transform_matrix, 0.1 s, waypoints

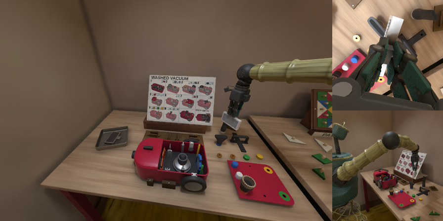R 819 -153 255, 1 -1 -100, 70 -71 2, 11. Base. Camera 135 28 628, 81 28 -52, 33 -94 0
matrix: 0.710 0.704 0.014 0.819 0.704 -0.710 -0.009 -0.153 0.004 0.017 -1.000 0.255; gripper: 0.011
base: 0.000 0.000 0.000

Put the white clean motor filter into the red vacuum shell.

matrix: 0.835 0.550 0.010 0.711 0.550 -0.835 -0.001 -0.051 0.008 0.007 -1.000 0.249; gripper: 0.008
base: 0.001 0.000 0.000
